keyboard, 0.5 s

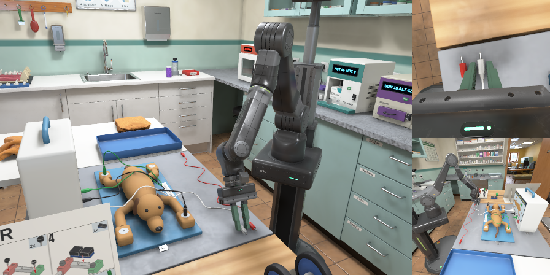R 122 566 750, 17 87 -47, -94 0 -35, 18. Base. Camera 583, 1 35 94, 100 -2 0

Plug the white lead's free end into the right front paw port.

> x18
